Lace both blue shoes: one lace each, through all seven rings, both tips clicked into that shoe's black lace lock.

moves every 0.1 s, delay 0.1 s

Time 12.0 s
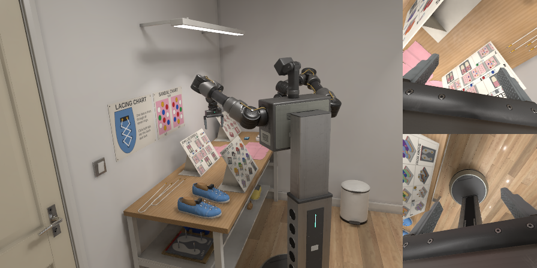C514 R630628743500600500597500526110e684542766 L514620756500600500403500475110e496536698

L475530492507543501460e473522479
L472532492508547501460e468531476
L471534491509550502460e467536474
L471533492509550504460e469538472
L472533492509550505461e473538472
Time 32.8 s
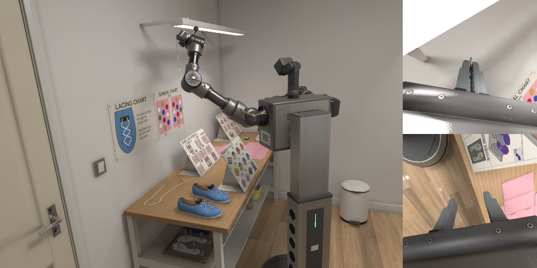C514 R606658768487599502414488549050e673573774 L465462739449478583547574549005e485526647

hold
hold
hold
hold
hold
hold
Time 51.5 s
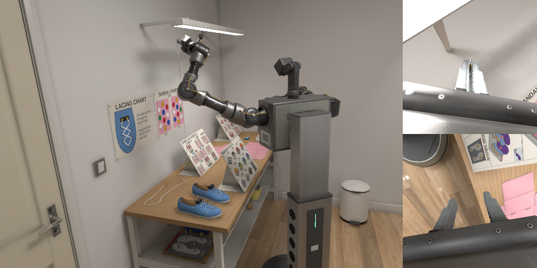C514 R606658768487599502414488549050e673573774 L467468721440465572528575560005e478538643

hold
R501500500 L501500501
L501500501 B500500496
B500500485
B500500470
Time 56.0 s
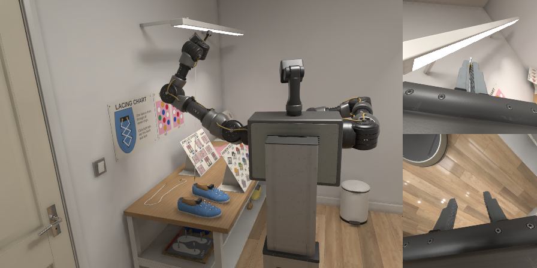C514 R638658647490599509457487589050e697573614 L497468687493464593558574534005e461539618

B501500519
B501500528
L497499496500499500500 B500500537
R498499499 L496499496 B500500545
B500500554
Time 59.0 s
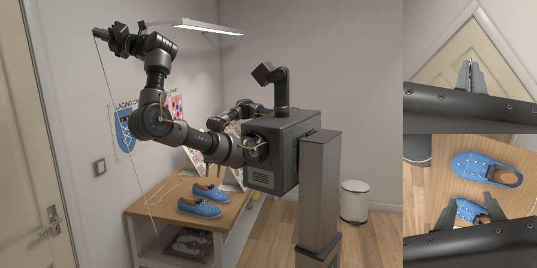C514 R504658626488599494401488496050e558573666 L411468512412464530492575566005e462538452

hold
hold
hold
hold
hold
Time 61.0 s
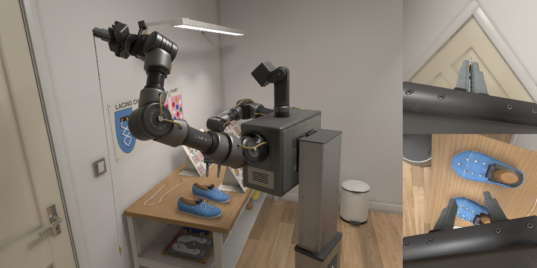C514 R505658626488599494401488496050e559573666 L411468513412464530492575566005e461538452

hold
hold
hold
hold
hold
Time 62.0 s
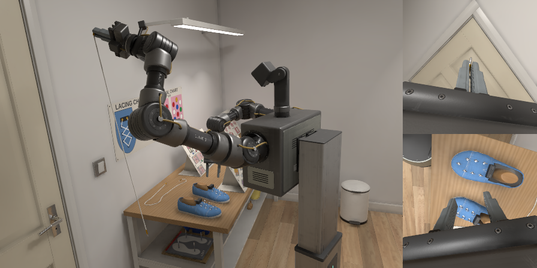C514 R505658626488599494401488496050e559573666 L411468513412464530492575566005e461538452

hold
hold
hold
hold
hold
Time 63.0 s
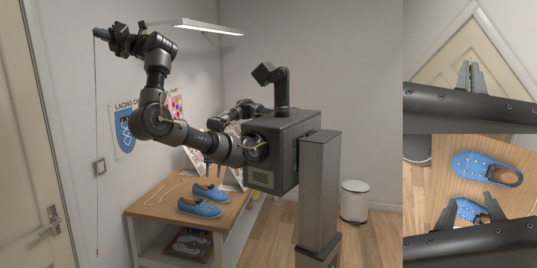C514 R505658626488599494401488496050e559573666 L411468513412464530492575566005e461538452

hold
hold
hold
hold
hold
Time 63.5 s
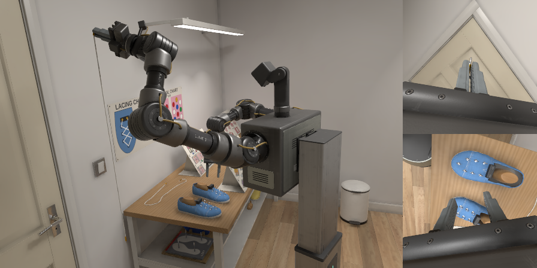C514 R505658626488599494401488496050e559573666 L411468513412464530492575566005e461538452

hold
hold
hold
hold
hold
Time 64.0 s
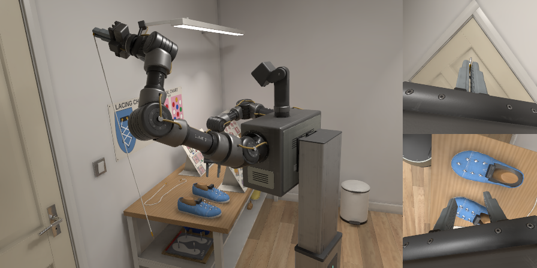C514 R505658626488599494401488496050e559573666 L411468513412464530492575566005e461538452

hold
hold
hold
hold
hold
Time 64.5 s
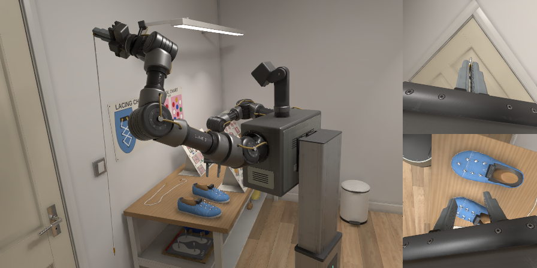C514 R505658626488599494401488496050e559573666 L411468513412464530492575566005e461538452

hold
hold
hold
hold
hold
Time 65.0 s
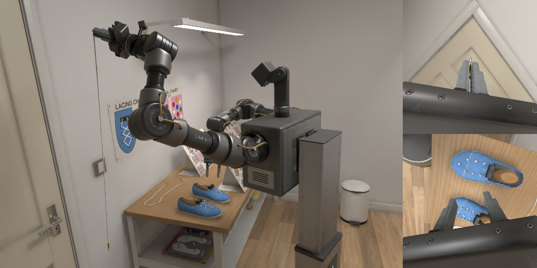C514 R505658626488599494401488496050e559573666 L411468513412464530492575566005e461538452

hold
hold
hold
hold
hold
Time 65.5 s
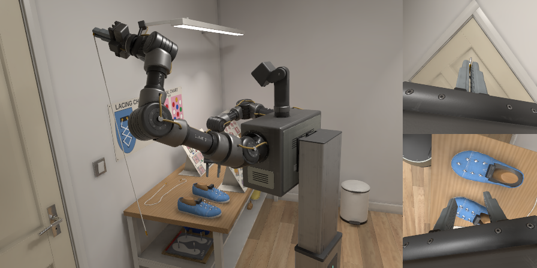C514 R505658626488599494401488496050e559573666 L411468513412464530492575566005e461538452

hold
hold
hold
L503501528500504500500
L506501556500507500500
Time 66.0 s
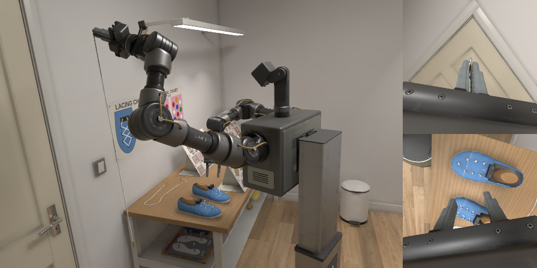C514 R505658626488599494401488496050e559573666 L411468513412464530492575566005e461538452

L508502575499509500500
L508502578499509500500
L508503576500510500500e494484535
L508503573500510500500e495485536
L508502570500510500500e495487537
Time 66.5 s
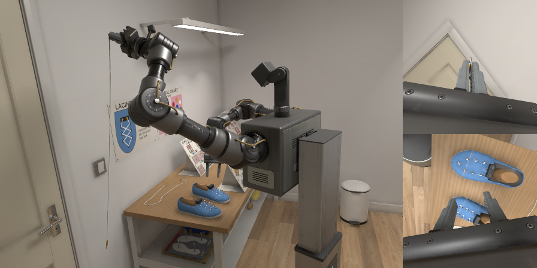C514 R505658626488599494401488497050e559573666 L415469549417465543502575566005e458530467

L508502572499510500500
L509502574500510500500
L509503575500510501500
L509503574500510501500
L508502572499510501500
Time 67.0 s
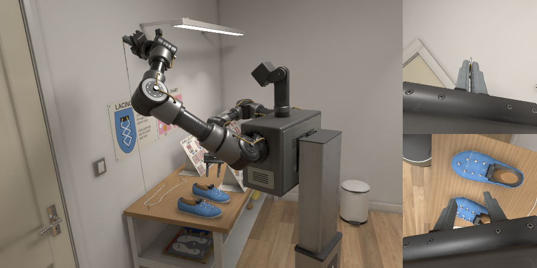C514 R505658626488599494401488496050e559573666 L419470580424465555512575565005e456525487

L508502571500510500500
L509502572500510500500e504495548
L509502573500510500500e507496549
L509502573500510501500
L509502573500510501500
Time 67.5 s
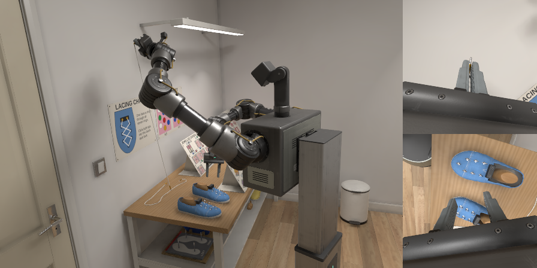C514 R505658626488599494401488496050e559573666 L424472619435466568524576561005e458522511

L508506568499509500500
L506524545493506499500
L503545519488501498500
L500558501484499497500
L498556496484498496500
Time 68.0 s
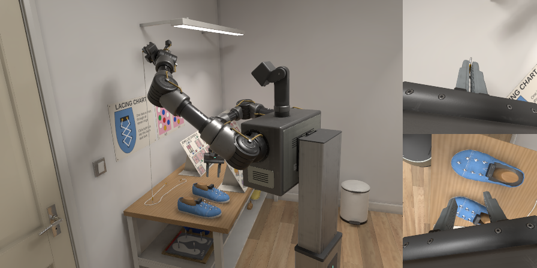C514 R505658627488599494401487497050e559573666 L427484643441474577530581550005e461525529

L498539498488499497500
L500519502
L501506503498500499500
L501504501
L500503499499500500500
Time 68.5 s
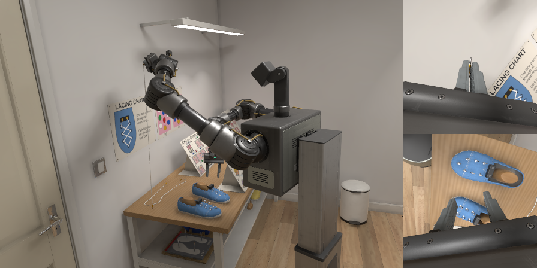C514 R505658626488599494401488496050e559573666 L427498643440487579533586539005e459527527

L499503498499500500500
L499503499498500500500
L501504500
L502503501
L501504501499500499500
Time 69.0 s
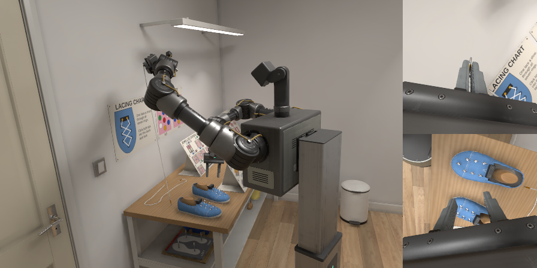C514 R505658626488599494401488496050e559573666 L427499642440489579533587537005e458527527

L500503500
L500504499499500500500
L500504499499499500500
L499504500498499500500
L500503501
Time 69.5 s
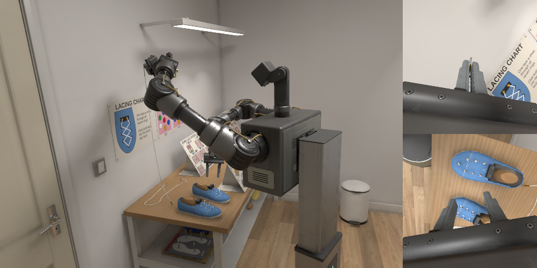C514 R505658626488599494401488496050e559573666 L427501642439490579533587536005e458528527

L502504500499500500500
L509509495498501500500
L517514490496501499500
L522516487495502499500
L522515487495502499500
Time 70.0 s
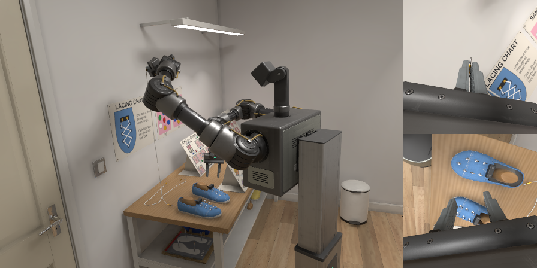C514 R505658626488599494401488496050e559573666 L431506640440494580534589532005e458528525

L514510492
hold
L501501501
hold
hold
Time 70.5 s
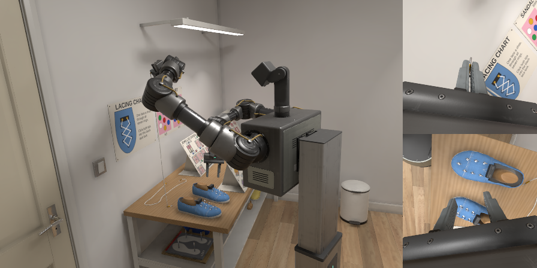C514 R505658626488599494401488496050e559573666 L435509637441497581535589528005e457527523

hold
hold
L500500500
hold
hold
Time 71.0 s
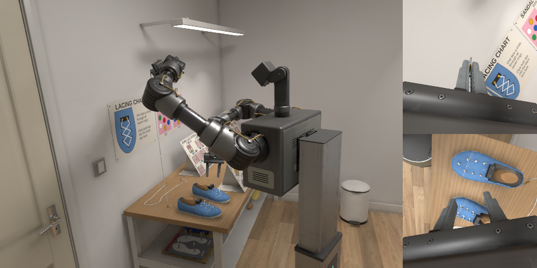C514 R505658626488599494401487496050e559573666 L435509637441497581535589528005e457527523

hold
hold
hold
hold
hold
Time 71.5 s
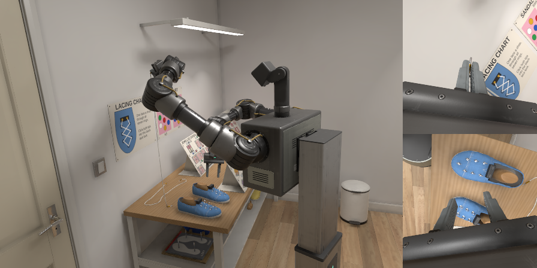C514 R505658626488599494401488496050e559573666 L435509637441497581535589528005e457527523

hold
hold
hold
hold
hold
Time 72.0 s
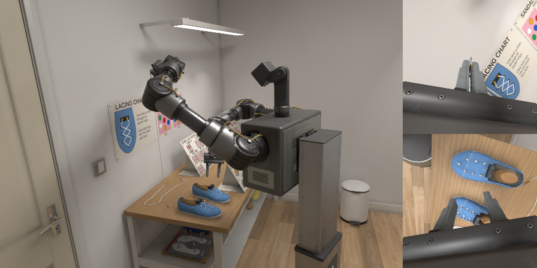C514 R505658626488599494401488496050e559573666 L435509637441497581535589528005e457527523

hold
hold
hold
hold
hold
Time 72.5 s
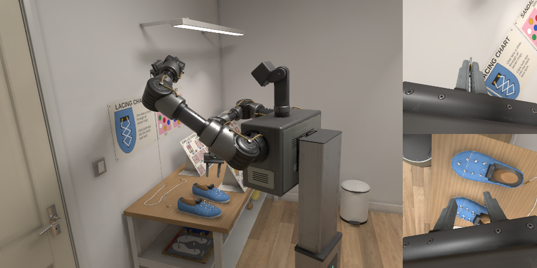C514 R505658626488599494401488496050e559573666 L435509637441497581535589528005e457527523

hold
hold
hold
hold
hold
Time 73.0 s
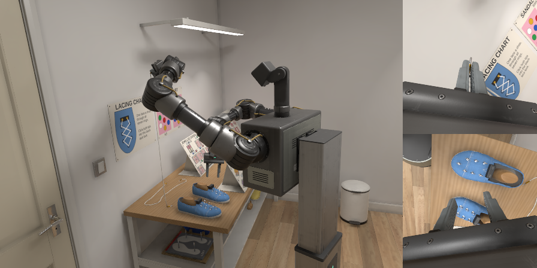C514 R505658626488599494401488496050e559573666 L435509637441497581535589528005e457527523

hold
hold
hold
L507502488494500496500
L515503474488500491500
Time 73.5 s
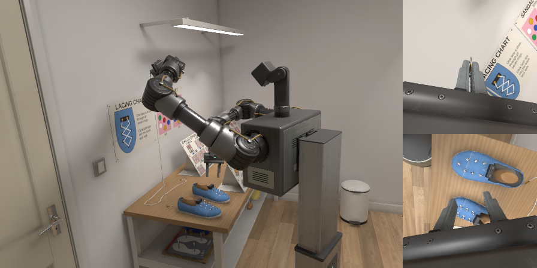C514 R505658626488599494401488496050e559573666 L435509637441497581535589528005e457527523

L526504456481500486500e521470481
L533506444476500482500e532459473
L537510438472499479500e544451468
L538517441470499477500e550452471
L537531454469499477500e548461486
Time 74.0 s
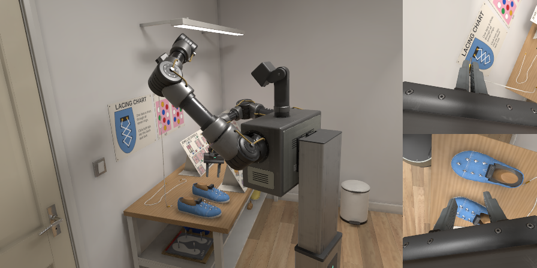C514 R505658626488599494401488496050e559573666 L448513614446540574557582497005e468512512

L536544470469500477500e543471503
L533558487470500477500e537480520
L530566499471500478500e532486531
L527570503473500480500e523494537
L525570501476500481500e508503537
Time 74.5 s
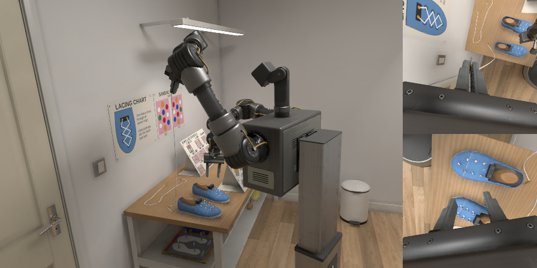C514 R505658626488599494401488496050e559573666 L464538603469586541581546464005e487499514

L520571494479500484500e495510528
L514570487483500487500e483514517
L507568480487500490500e472518505
L504567476490500491500e464522498
L503566474492500493500
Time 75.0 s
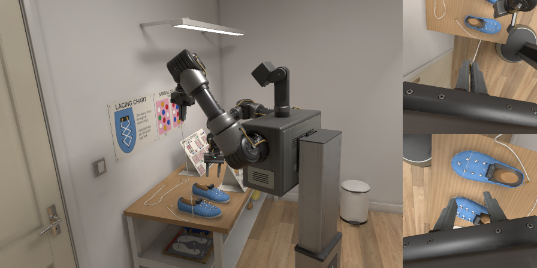C514 R505658626488599494401487496050e559573666 L472572599490599513588515455005e484504525

L504567475492500494500
L506567478493500495500
L508567482494500496500
L511567485497500497500
R500502498498501500466 L513567488
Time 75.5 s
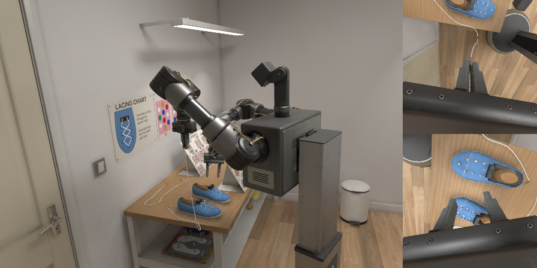C514 R505658626488599494401487496050e559573666 L475605588499600501589501454005e467517526

R500511489491504501500 L516567489500500499500
R500523479481507503500 L517567490
R500533472473510504500 L517567492
R499537469469512505500 L516567493
R498536467468512506500 L516567492e490544527
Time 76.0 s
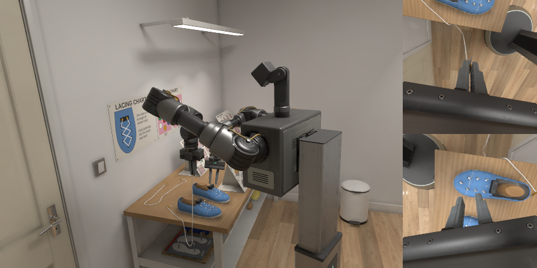C514 R504667617482594471402485510016e564585671 L482638583500600500589500455005e455536534

R497534465469512506500 L516567491
R496530466472511505500 L515567490503501499500
R495526467475510504500 L514564490508501498500
R493523469478509504500 L511561491516501495500
R493522469479508504500 L509558493524501492500e465582444
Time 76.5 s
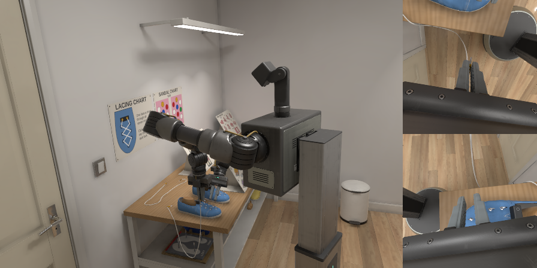C514 R502681603468572439407487533016e578615673 L489667579501600504589501454005e450561545

R493518473482507504500 L508548499527501491500e470585426
R495515478485506503500 L509537506526500492500e482577428
R497508487 L509520514517500496500e493545462
R499503494496502501500 L508507519e501520495
R496502492 L506499516503500500500e502502508
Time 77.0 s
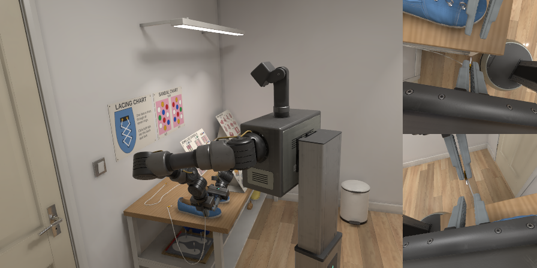C514 R499689591458552426411493545016e584632666 L494689580514591540589507454005e439595520

R493506484 Le501500504
R491506482
R492506485 L499500498
R496503493
R500502498500500500484
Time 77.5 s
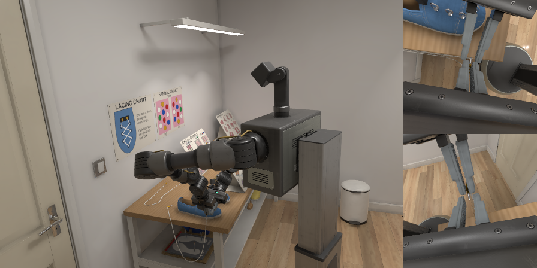C514 R496692585457551425411493546016e580635662 L495689583514590541589507454005e440596522

hold
hold
hold
hold
R500499500
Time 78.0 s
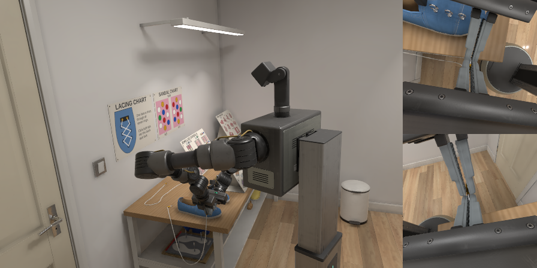C514 R496692585457551425412493546002e580636662 L495689583514590541589507454005e440596522

hold
hold
hold
hold
hold
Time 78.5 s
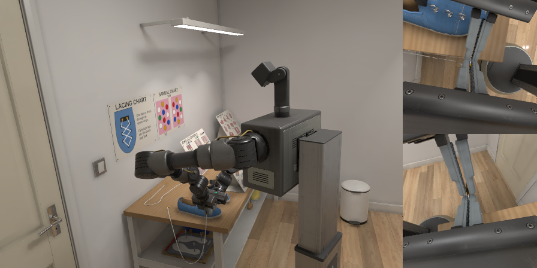C514 R496692585457551425411493546002e580636662 L495689583514590541589507454005e440596522

hold
L499501499
hold
hold
hold
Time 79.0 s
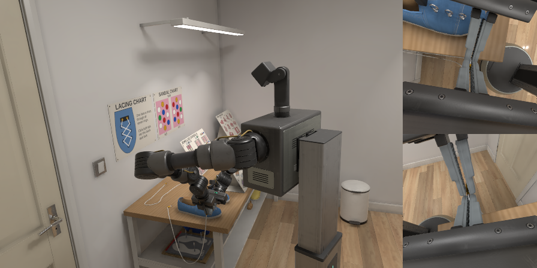C514 R496692585457551426411493546002e580636662 L495689583514590541589507454005e440596521

hold
hold
hold
hold
hold
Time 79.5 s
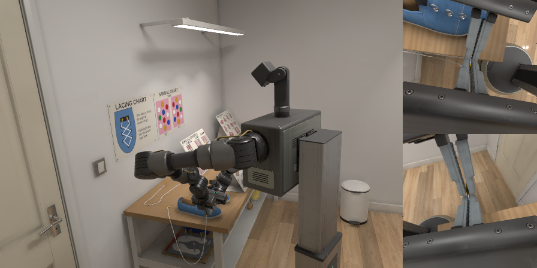C514 R496692585457551426411493546002e580636662 L495689583514590541589507454005e440596521

hold
hold
L499501499499500500510
L499501499499500500509
hold
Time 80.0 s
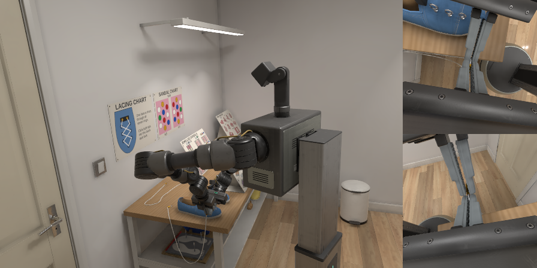C514 R496692585457551426412493546002e580636662 L495689583514590541589507454005e440596521

hold
L500500499
L499500498499500501500
L497501495498500501500
L496502493497500502500
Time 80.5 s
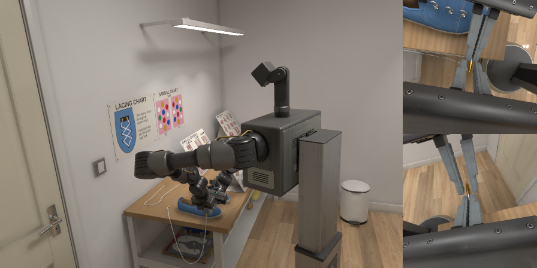C514 R496692585457551425411493546002e580636662 L494689583514591540589507454014e440596521

L496502492
L497502493498500501500
hold
L499501498
L500500500499500500486
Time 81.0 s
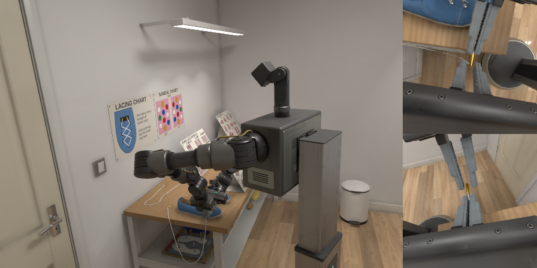C514 R496692585457551425411493546002e580636662 L493690580512592537588507454014e439595521

hold
hold
hold
hold
hold
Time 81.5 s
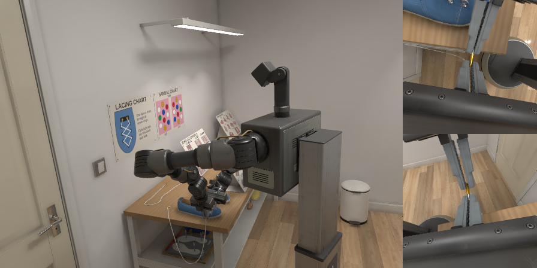C514 R496692585457551425412493546002e580636662 L493690580512593536588507454005e439595522

hold
hold
hold
hold
hold
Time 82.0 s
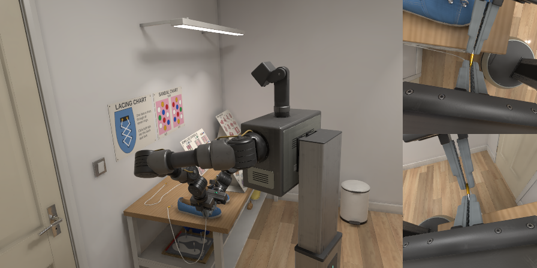C514 R496692585457551426412493546002e580636662 L493690580512593536588506454005e439595522

hold
hold
hold
hold
hold
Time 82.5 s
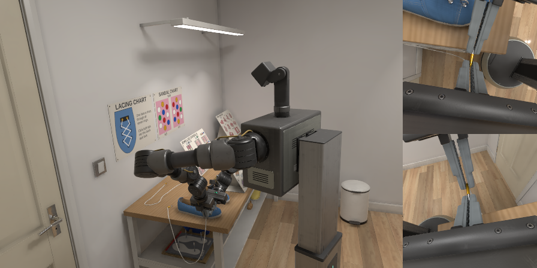C514 R496692585457551426412493546002e580636662 L493690580512593536588506454005e439595522

hold
hold
hold
hold
hold
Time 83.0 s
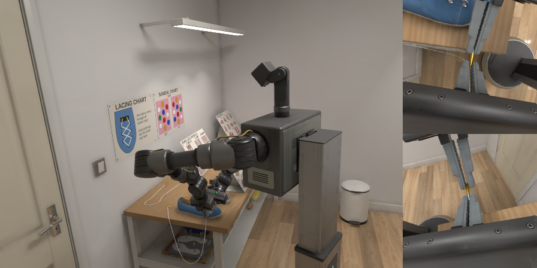C514 R496692585457551426412493546002e580636662 L493690580512593536588506454005e439595522

hold
hold
hold
hold
hold
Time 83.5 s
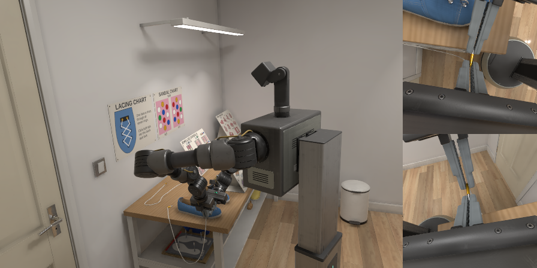C514 R496692585457551426412493546002e580636662 L493690580512593536588506454005e439595522

hold
hold
hold
hold
hold
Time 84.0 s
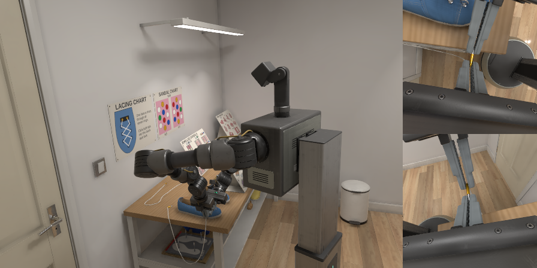C514 R496692585457551426412493546002e580636662 L493690580512593536588506454005e439595522

hold
hold
hold
hold
R500500499500499500515
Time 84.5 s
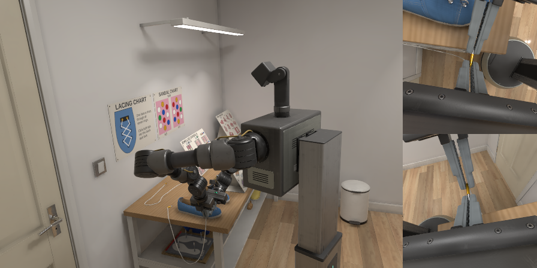C514 R496692585457551426412493546002e580636662 L493690580512593536588506454005e439595522

hold
hold
hold
R502499504501500500500 L502500502
R507498515502501499500 L506502513501499500500
